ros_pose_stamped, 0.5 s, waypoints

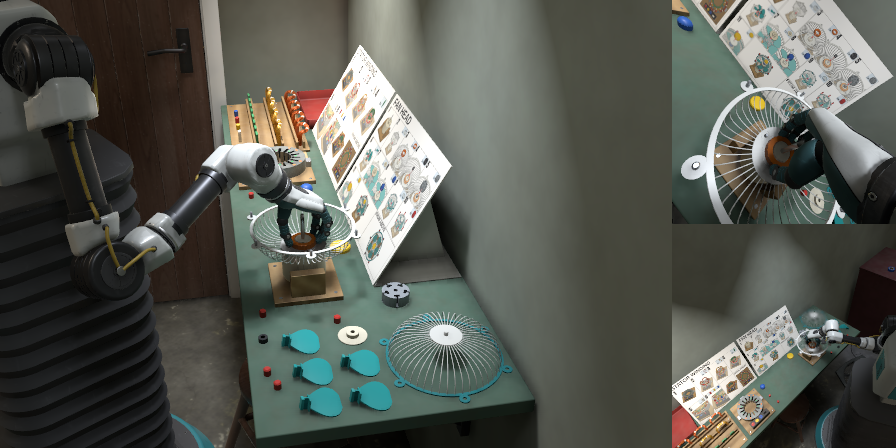R 393 -317 114, 0 0 -100, 99 -13 0, 44, tips 14 18 124, 23 76 125, 3 77 126, -12 70 121, -28 72 109. Base. Camera -338 -1303 848, 55 67 -50, 77 -64 -1
pose: {position: {x: 0.3934, y: -0.3172, z: 0.1140}, orientation: {x: 0.751, y: 0.661, z: 0.002, w: 0.001}}
gripper: {position: 0.0443}
thumb: {thumb_x: 0.0144, thumb_y: 0.0176, thumb_z: 0.1240}
index: {index_x: 0.0230, index_y: 0.0764, index_z: 0.1253}
middle: {middle_x: 0.0033, middle_y: 0.0773, middle_z: 0.1258}
ring: {ring_x: -0.0123, ring_y: 0.0699, ring_z: 0.1215}
little: {little_x: -0.0280, little_y: 0.0720, little_z: 0.1095}
base: {forward: 0.0000, left: 0.0000, turn_left: 0.000}

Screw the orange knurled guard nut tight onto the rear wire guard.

pose: {position: {x: 0.3937, y: -0.3163, z: 0.1486}, orientation: {x: 0.739, y: 0.674, z: 0.002, w: 0.000}}
gripper: {position: 0.0621}
thumb: {thumb_x: 0.0148, thumb_y: 0.0087, thumb_z: 0.1241}
index: {index_x: 0.0217, index_y: 0.0835, index_z: 0.1254}
middle: {middle_x: 0.0041, middle_y: 0.0845, middle_z: 0.1249}
ring: {ring_x: -0.0123, ring_y: 0.0837, ring_z: 0.1215}
little: {little_x: -0.0270, little_y: 0.0837, little_z: 0.1095}
base: {forward: 0.0001, left: 0.0002, turn_left: 0.000}
